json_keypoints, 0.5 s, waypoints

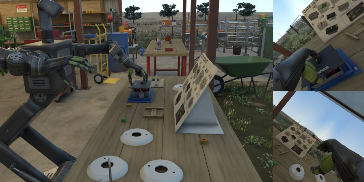R 330 -400 245, 67 19 -71, 69 18 70, 70, tips 15 5 125, 21 89 126, 4 89 125, -12 90 122, -27 91 108. L 470 151 81, 13 -4 -99, -99 2 -14, 62, tips 15 -6 125, 24 -82 125, 6 -84 125, -10 -43 56, -22 -42 51. Base. Camera 635 -1264 460, -12 95 -29, 99 12 -3
{"right": {"points": [248.9, -423.0, 330.8, 298.8, -408.6, 213.7, 360.6, -392.1, 276.3], "thumb": [15.1, 4.6, 124.6], "index": [21.0, 89.1, 125.7], "middle": [4.0, 89.1, 125.4], "ring": [-12.4, 90.1, 121.7], "little": [-27.4, 91.3, 108.1]}, "left": {"points": [454.3, 156.8, 199.5, 430.1, 152.1, 75.1, 510.8, 150.8, 86.2], "thumb": [15.2, -6.5, 124.7], "index": [23.8, -81.7, 125.4], "middle": [5.9, -84.2, 124.9], "ring": [-9.9, -43.2, 55.7], "little": [-21.9, -41.9, 50.6]}, "base": [0.0, 0.0, 0.000]}

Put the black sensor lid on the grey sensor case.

{"right": {"points": [249.0, -422.9, 330.8, 299.0, -408.6, 213.8, 360.5, -392.1, 276.2], "thumb": [15.2, 4.8, 124.1], "index": [21.0, 89.4, 125.6], "middle": [4.0, 88.9, 125.4], "ring": [-12.5, 89.9, 121.7], "little": [-27.5, 91.8, 108.2]}, "left": {"points": [448.3, 155.0, 192.8, 433.2, 151.2, 69.2, 499.5, 150.7, 79.3], "thumb": [16.0, -22.2, 124.2], "index": [22.7, -73.7, 124.2], "middle": [5.8, -76.4, 123.7], "ring": [-10.3, -42.6, 56.0], "little": [-21.6, -41.9, 50.5]}}
